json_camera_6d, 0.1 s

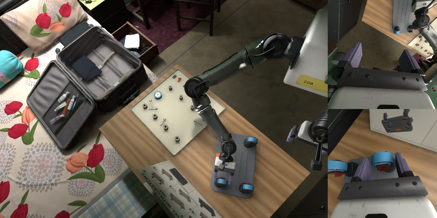R 292 351 1155, -13 98 12, -96 -15 24, 61. L 488 116 795, 15 42 89, -87 -38 33, 94. Base. Camera 1299, -15 -43 -89
{"right": {"position": [0.292, 0.351, 1.155], "rotation": [-0.256, 0.083, -0.963, -0.958, -0.152, 0.241], "gripper": 0.061}, "left": {"position": [0.488, 0.116, 0.795], "rotation": [-0.478, 0.822, -0.310, -0.865, -0.379, 0.329], "gripper": 0.094}, "base": [0.000, 0.000, 0.000]}

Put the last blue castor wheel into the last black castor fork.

{"right": {"position": [0.287, 0.338, 1.129], "rotation": [-0.255, 0.084, -0.963, -0.959, -0.152, 0.241], "gripper": 0.061}, "left": {"position": [0.487, 0.116, 0.795], "rotation": [-0.478, 0.822, -0.310, -0.865, -0.379, 0.329], "gripper": 0.094}, "base": [0.000, 0.000, 0.000]}
